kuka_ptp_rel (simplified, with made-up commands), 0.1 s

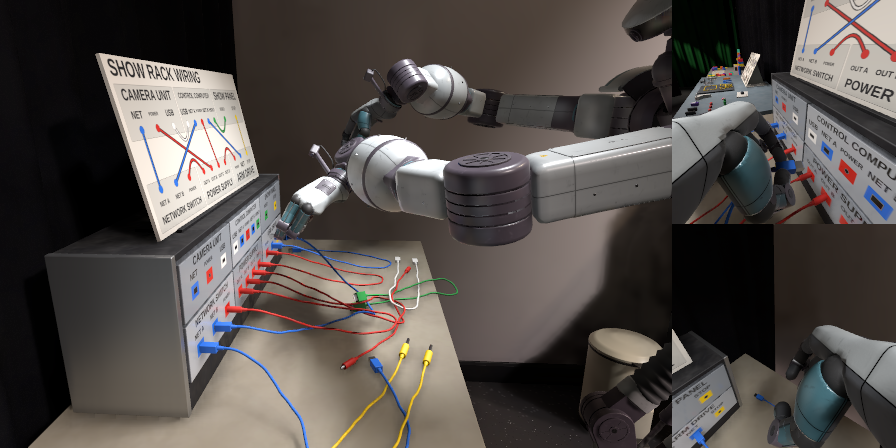R joints 121 61 -81 115 49 -97 126, 778 -348 1133, 45 17 -88, 35 -94 0, 21, tips 24 29 134, 25 87 135, 9 54 93. L joints 108 15 -85 84 27 -115 147, 892 35 986, 56 8 -82, -11 -98 -17, 1, tips 24 -42 134, 28 -71 136, 9 -56 78. Torso joints 422. Base. Camera 697 960 1275, 8 -96 -26, -100 -8 -1

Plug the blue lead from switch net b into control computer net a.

R: PTP_REL {A1 0.05, A2 -0.04, A3 0.02, A4 0.07, A5 0.01, A6 -0.11, A7 0.04}
R: GRIP(21.5)
L: PTP_REL {A1 0.43, A2 -0.96, A3 -0.77, A4 -2.67, A5 0.94, A6 0.95, A7 0.13}
L: GRIP(0.0)
